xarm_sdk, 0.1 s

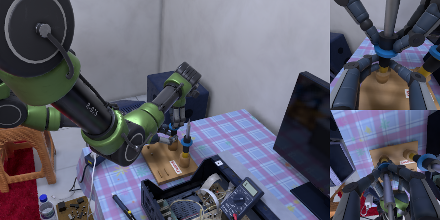R 626 9 150, 0 -3 -100, -37 -93 3, 18, tips 0 -18 145, 12 15 146, -12 19 147. L 619 8 91, 91 -22 -34, -23 -97 0, 16, tips 0 15 145, 12 -17 146, -12 -18 146. Base. Camera 14 -601 800, 55 61 -57, 76 -65 5
right.set_servo_cartesian([626.5, 9.4, 150.0, 178.4, -0.6, -21.7])
right.set_gripper_position(119)
right.move_thumb(0.0, -17.7, 144.7)
right.move_index(11.5, 15.0, 146.0)
right.move_middle(-11.5, 19.2, 146.5)
left.set_servo_cartesian([619.1, 8.3, 91.0, -179.7, -69.9, -13.8])
left.set_gripper_position(108)
left.move_thumb(0.0, 15.4, 144.8)
left.move_index(11.5, -17.1, 146.4)
left.move_middle(-11.5, -18.3, 145.5)
base.move(0.0, 0.0, 0.0)

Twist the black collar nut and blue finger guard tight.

right.set_servo_cartesian([626.1, 11.1, 150.6, 179.7, -1.3, -52.0])
right.set_gripper_position(18)
right.move_thumb(0.0, -6.2, 140.7)
right.move_index(11.5, 7.6, 143.3)
right.move_middle(-11.5, 9.9, 143.9)
left.set_servo_cartesian([620.0, 8.2, 90.9, -179.9, -69.9, -13.5])
left.set_gripper_position(6)
left.move_thumb(0.0, -5.6, 135.0)
left.move_index(11.5, 5.2, 136.5)
left.move_middle(-11.5, -1.3, 138.5)
base.move(0.0, 0.1, 0.0)
